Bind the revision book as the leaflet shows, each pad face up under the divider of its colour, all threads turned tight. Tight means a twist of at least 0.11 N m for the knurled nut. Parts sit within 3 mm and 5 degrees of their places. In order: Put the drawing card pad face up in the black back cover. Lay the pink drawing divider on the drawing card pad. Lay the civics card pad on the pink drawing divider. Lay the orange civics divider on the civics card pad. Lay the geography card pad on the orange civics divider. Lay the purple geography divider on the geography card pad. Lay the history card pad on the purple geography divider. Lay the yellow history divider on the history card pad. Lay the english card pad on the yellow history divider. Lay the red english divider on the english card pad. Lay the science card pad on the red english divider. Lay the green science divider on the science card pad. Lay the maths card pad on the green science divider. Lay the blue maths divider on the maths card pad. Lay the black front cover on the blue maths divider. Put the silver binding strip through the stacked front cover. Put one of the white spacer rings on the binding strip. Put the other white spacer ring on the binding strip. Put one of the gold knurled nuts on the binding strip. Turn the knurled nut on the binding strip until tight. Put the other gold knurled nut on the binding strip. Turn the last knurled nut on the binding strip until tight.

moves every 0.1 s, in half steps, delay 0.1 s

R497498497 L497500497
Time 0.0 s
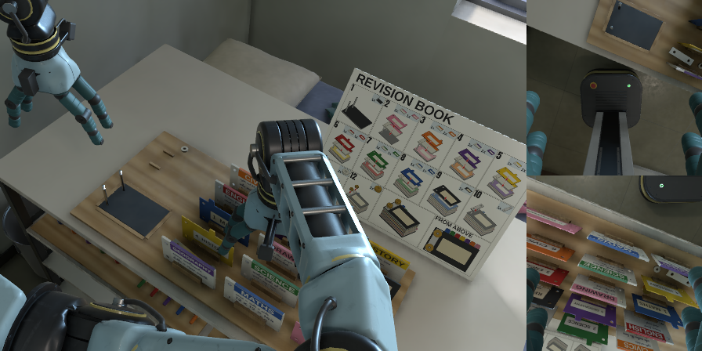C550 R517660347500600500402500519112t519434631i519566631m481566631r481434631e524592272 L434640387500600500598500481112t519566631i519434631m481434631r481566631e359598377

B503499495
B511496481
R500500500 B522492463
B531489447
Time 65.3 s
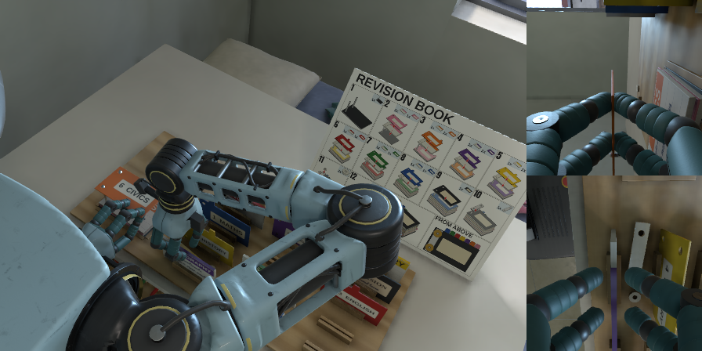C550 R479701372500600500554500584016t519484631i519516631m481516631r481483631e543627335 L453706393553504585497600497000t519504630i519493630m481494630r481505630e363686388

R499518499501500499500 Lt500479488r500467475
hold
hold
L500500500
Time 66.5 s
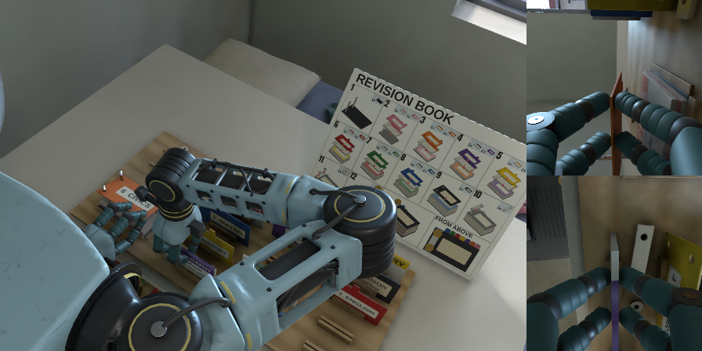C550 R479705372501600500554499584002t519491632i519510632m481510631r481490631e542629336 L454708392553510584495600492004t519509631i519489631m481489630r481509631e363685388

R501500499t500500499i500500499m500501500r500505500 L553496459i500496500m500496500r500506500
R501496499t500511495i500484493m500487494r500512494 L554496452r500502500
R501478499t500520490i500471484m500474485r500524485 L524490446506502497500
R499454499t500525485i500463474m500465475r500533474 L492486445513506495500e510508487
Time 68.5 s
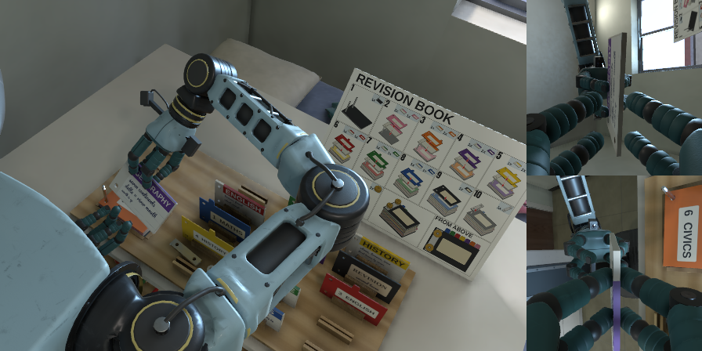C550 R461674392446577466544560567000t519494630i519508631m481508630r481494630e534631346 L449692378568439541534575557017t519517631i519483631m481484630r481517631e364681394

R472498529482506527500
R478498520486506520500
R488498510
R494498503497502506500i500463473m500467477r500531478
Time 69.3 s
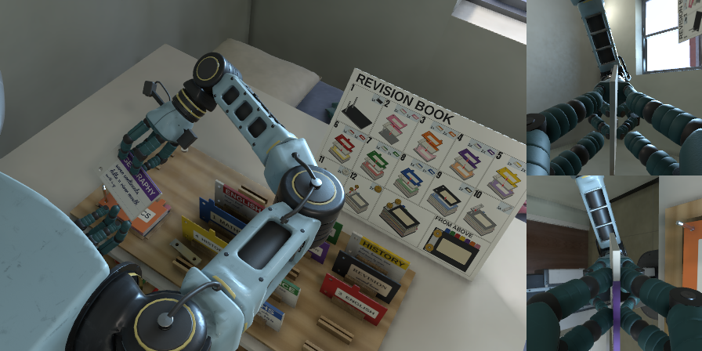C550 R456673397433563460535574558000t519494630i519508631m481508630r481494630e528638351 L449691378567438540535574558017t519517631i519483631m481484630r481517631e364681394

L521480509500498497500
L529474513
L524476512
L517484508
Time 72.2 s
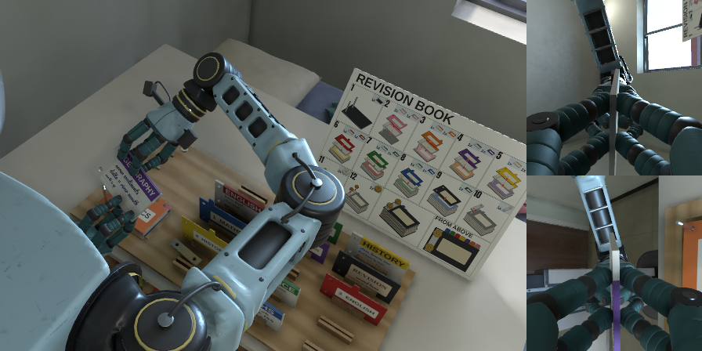C550 R456673397433563460535574558003t519491631i519510632m481511631r481492631e528638351 L454687381566437540535574558000t519507630i519492631m481492630r481506630e366680396

Rt500492500i500507499m500507500r500492500
Rt500495500i500504499m500504500r500494500
Rm500501500
R507492501
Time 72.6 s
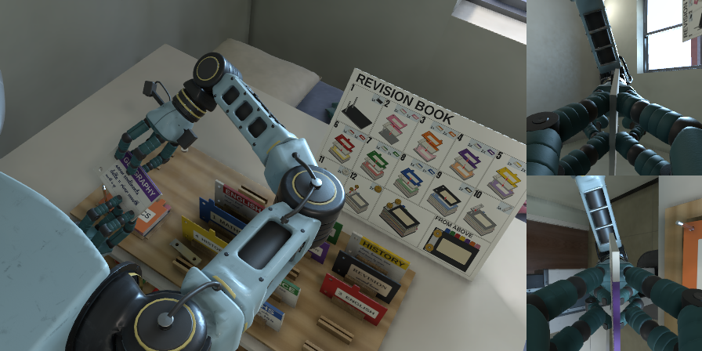C550 R456673397433563460535574558016t519484631i519516631m481517631r481484631e528638351 L454687380566437540535574558000t519507630i519492631m481492630r481506630e366680396

R524480509501500499500
R551476513504498493500 L500502500496498502500
R582482509511496486500e521466487 L500504506490496504500
R605498497518496475500 L499508510480490509500
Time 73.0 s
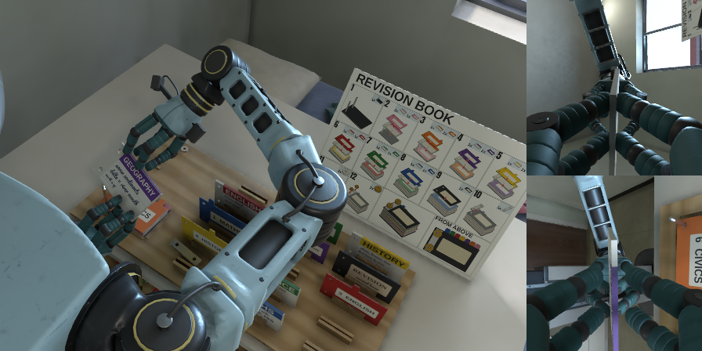C550 R461670399434565461536572559016t519484631i519516631m481517631r481484631e528636351 L454687381566438542534575557000t519507630i519492631m481492630r481506630e366680396

R617514487522494468500 L498514514472486512500
R620526479523494464500 L498516517465482514500
R620530476523492464500 L499518518461482515500
R618532477523492464500 L498518520459480514500
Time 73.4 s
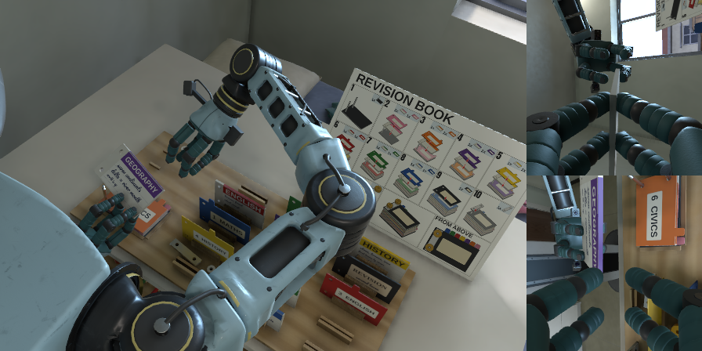C550 R482673397448580469546557568016t519484631i519516631m481517631r481483631e536631344 L454690384566451557525585546000t519507630i519492631m481492630r481506630e364681394

R618534477525492463500e544482442 L498520520459480514500
R618534477525494463500e541480440 L498518520461480515500
R618534477525494463500 L498518520461482515500
R618534477525492463500 L496518521461482515500e497506492
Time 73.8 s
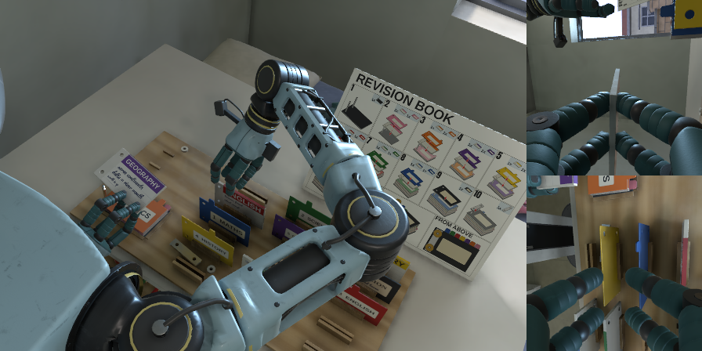C550 R503680394468593480553535577016t519484631i519516631m481517631r481483631e544628334 L454694388562472574512596526000t519507630i519492631m481492630r481506630e362683391

R618532477525492463500 L498518523461480515500t500480488m500533476e503504491
R615538477523492464500 L499526518465482514500
R610548477523494467500 L499536513475488509500
R589554482518494473500 L497536506485494505500
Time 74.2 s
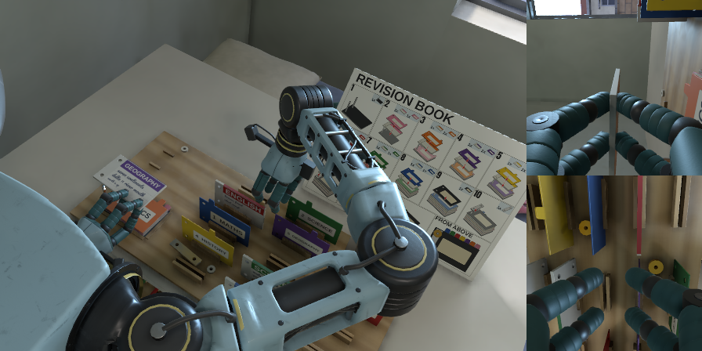C550 R524686391489599493555512583016t519484631i519516631m481517631r481483631e550626322 L453698392555495584502600505000t519507630i519492631m481492630r481506630e362684389

R558554489512496481500
R528542494505498489500
R508524497
L499500499
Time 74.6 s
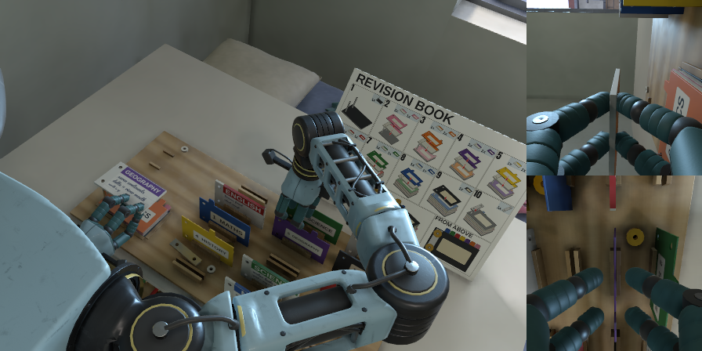C550 R535695389499600499554501584016t519484631i519516631m481517631r481483631e552629315 L453702393553500585500600500000t519507630i519492631m481492630r481506630e362685388

R497502497501500499500
hold
hold
hold
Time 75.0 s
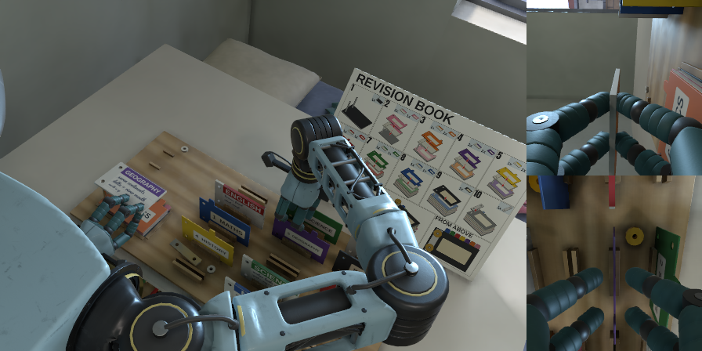C550 R535695389500600500554500584016t519484631i519516631m481517631r481483631e552630315 L453702393553500585500600500000t519507630i519492631m481492630r481506630e362685388

hold
hold
L497498500
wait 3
R497510500 L499510499499498501500
R497522500 L497520500496496504500
R497538500 L497528500493496504500
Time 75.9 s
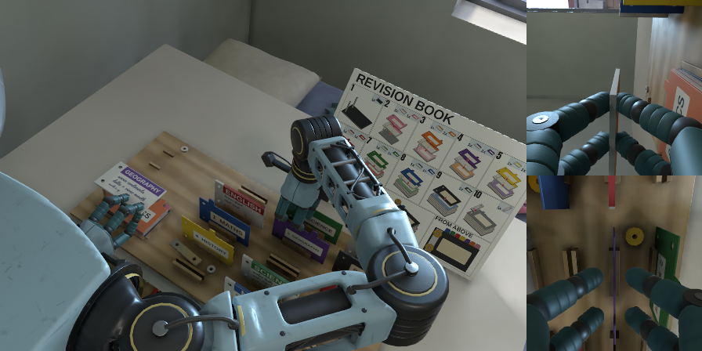C550 R535696389500600500554500584016t519484631i519516631m481517631r481483631e552630315 L453703393553500585500600500000t519507630i519492631m481492630r481506630e362685388

R499544501 L497530500490498507500
R499540499 L499530499489500506500
R499532499 L499526499489500506500
R499518499 L499518499i500533476r500468477
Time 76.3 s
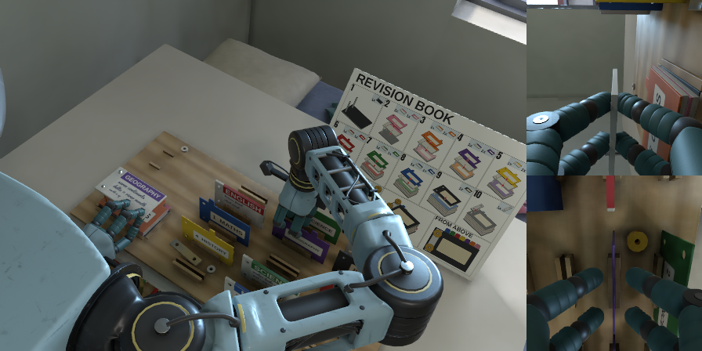C550 R534703389500600500554500584016t519484631i519516631m481517631r481483631e552632316 L453708393552506585496600495000t518508630i519493630m481492630r481506630e362686386

hold
L499502499499500501500
hold
hold
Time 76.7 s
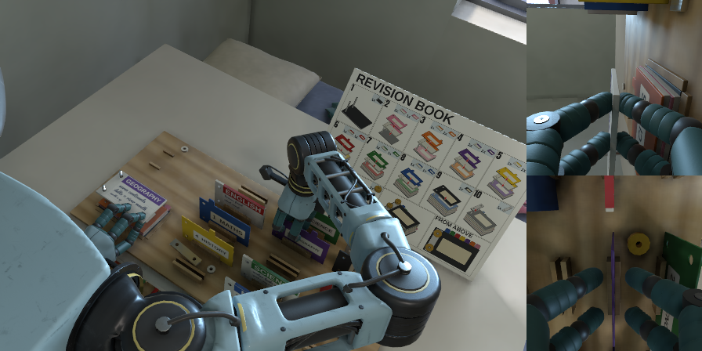C550 R534705389500600500554500584016t519484631i519516631m481517631r481483631e552633316 L453710393551510585495599492000t518508630i519494630m481492630r481506631e362686386

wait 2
Rt500504500i500496500m500495500r500504500 L499494499t500489494i500518490m500518490r500482490
L500490497t500501500i500501500m500501500r500501500
Rr500504500 L501488496t500502500i500498500m500498500r500502500
Rt500504500i500496500m500495500r500504500 L507488493t500503500i500496500m500496500r500503500e511500505
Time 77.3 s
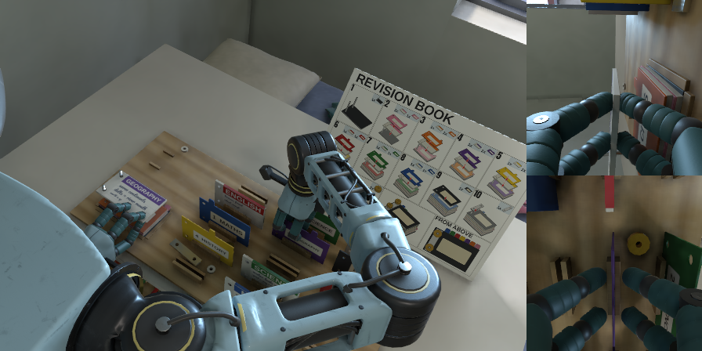C550 R534705389500600500554500584010t519487631i519513631m481513631r481486631e552633316 L453709393551510585494599491001t518510630i519493631m481491630r481509631e362686386

Ri500496500m500495500r500504500 L522492482t500506500i500492500m500493500r500507500
Rt500504500r500504500 L542494471t500506500i500492499r500508499
Rt500504500i500496500m500495500r500504500 L554496458i500494500
R499496499t500504500i500496500m500495500r500504500 L553496451t500501501r500502500
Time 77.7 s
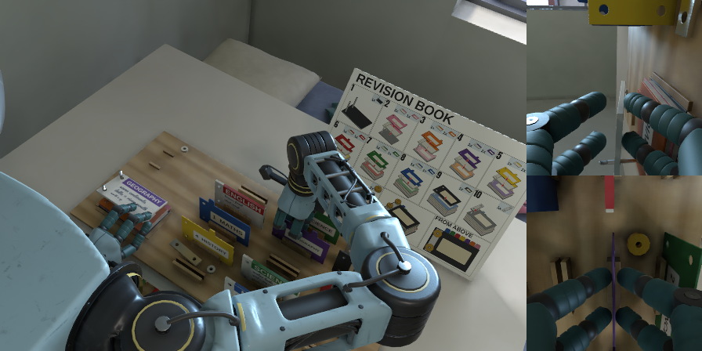C550 R534705389500600500554500584002t519491631i519510631m481508631r481490631e552633316 L458708390551510585495599492014t518516630i519485631m481485631r481516631e366688385

R499476499t500502500m500499500r500505500 L521490446506504497500t500500501
R499450499t500501500i500499500m500498499r500501500 L490484446513508495500e507508490
R499414499t500509496i500487494m500485492r500514493e503466494 L471480461522512491500e487494507
R493390499499500501500t500518490i500474484m500471482r500526483e501460496 L470478480529514487500
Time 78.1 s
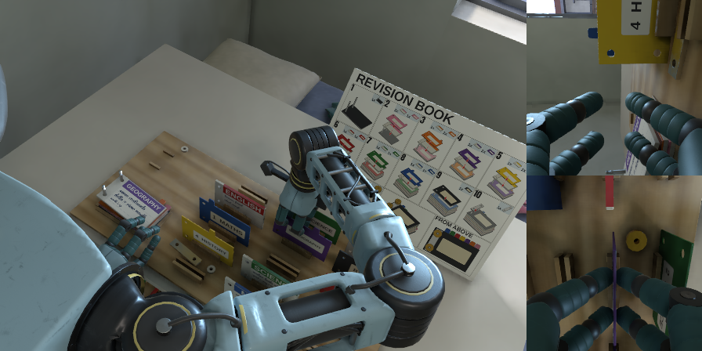C550 R535700389500600500554500584000t519492631i519508631m481508632r481492632e552632316 L461706381554506584496600496017t518516631i519483631m481484631r481517631e372692380

R473384502496502507500t500523485i500466475m500465474r500534475e496458510 L474478492535516484500
R448394506489502514500e491466524 L476478496538518483500
R417420509484504523500t500521487i500468477e483478547 L477476498539518485500
R391444513478504529500e476484560 L476476499539518485500
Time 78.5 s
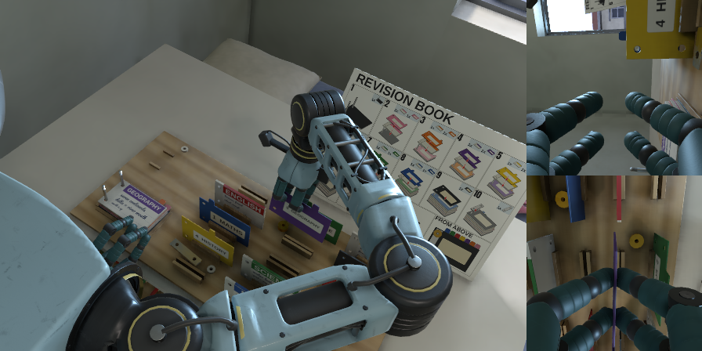C550 R529682389495600498554505584000t519495630i519506630m481505631r481494630e552625316 L457702379561484578506599516017t518516631i519483631m481484631r481516631e369689384

R376468514475506532500m500467475 L477476498538518483500
R372482513475506535500 L477476498538518483500
R369490513474506536500 L479476499538518483500
R370492512475506537500 L479476499538518483500
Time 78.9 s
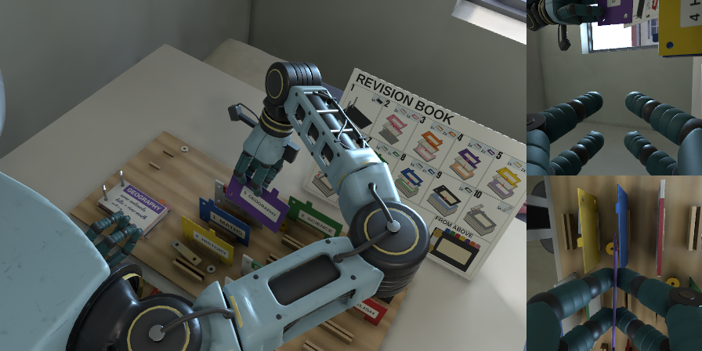C550 R509676392477596484554526580000t519495630i519506630m481505631r481494630e548624327 L453697378566461564518591537017t518516631i519483631m481484631r481516631e367686389

R369494513475506537500 L480476498538518483500
R369494513475508537500 L480476498536516485500
R369494513475508537500e455528559 L483480498531514488500
R369494510475508537500e451532558 L487486499522510491500
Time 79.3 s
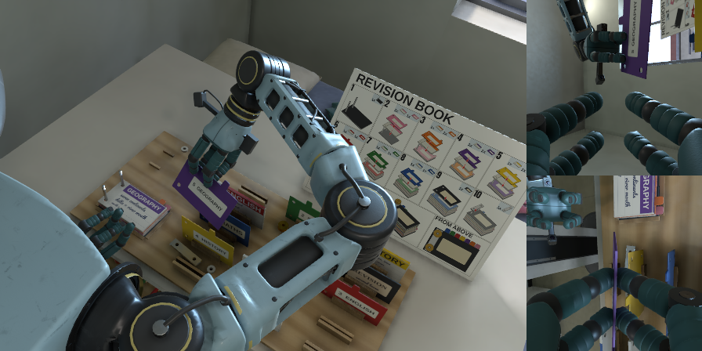C550 R486674394456585472549549572000t519495630i519506630m481505631r481494630e541628338 L450693378568443547530579553017t518516631i519483631m481484631r481516631e365682393

R370494512475508537500e449536551
R374496510477506536500e446538548 L497496497506502497500e496500499
R396498508481506529500
R422498506485504522500
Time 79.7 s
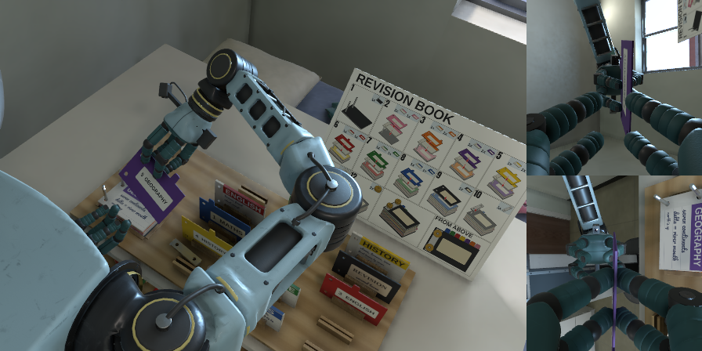C550 R464673396439570462539568562000t519495630i519506630m481505631r481494630e532633347 L449691378567438540534574558017t518516631i519483631m481484631r481516631e365680395

R456498503
hold
R494500497500502503500
hold
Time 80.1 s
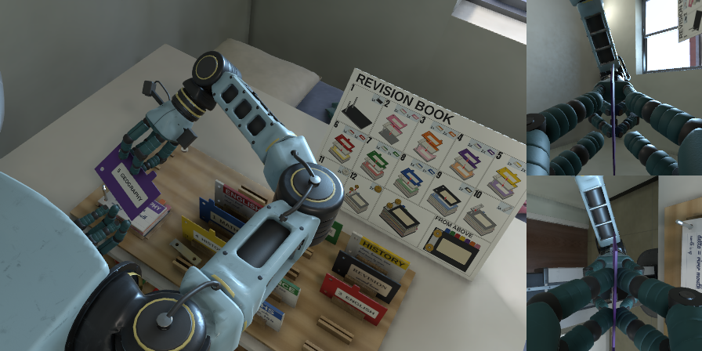C550 R456673397434563460535574558000t519495630i519506630m481505631r481494630e527637351 L449691378567438540535574558017t518516631i519483631m481484631r481516631e364681395

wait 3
L501498499
Rt500520488i500468476
hold
hold
L510490504
L519480509501502499500
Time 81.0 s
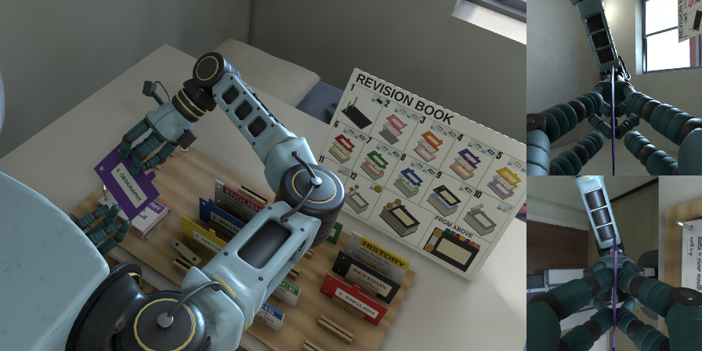C550 R456673397433563460535574558000t519495630i519506630m481505631r481494630e528637351 L449691378567438540535574558017t518516631i519483631m481484631r481516631e364681395

L526474513
L523476511
L516484507
hold
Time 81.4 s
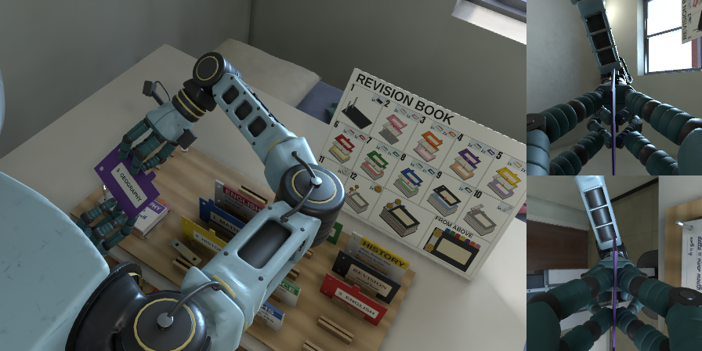C550 R456673397433563460535574558000t519495630i519506630m481505631r481494630e528637351 L453688380567437539536573558017t518516631i519483631m481484631r481516631e365680396

hold
hold
Lt500494500i500504501m500504501r500495500
hold
Lt500494500i500504500m500504500r500495500
